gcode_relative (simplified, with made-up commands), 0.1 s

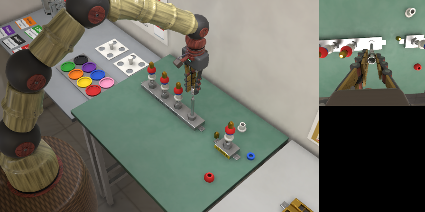R 673 -81 195, 0 0 -100, -1 -100 0, 19. Base. Camera -88 -809 1203, 43 53 -73, 76 -65 -3

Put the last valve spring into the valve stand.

G91 G1 X0.0 Y0.0 Z-6.7 A0.0 B0.0 C0.0 S0.2
